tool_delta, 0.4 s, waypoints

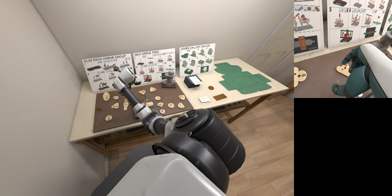R -114 542 587, -21 97 13, 55 0 84, 33, tips 15 14 125, 15 80 126, 6 44 74, -10 41 66, -22 39 60. Base. Head -45 50. Camera 694, 0 77 64, 100 0 0

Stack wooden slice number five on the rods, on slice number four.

R499438543488494549500t500500500i500499500m500500500r500500500l500500500 B500500500 E500500
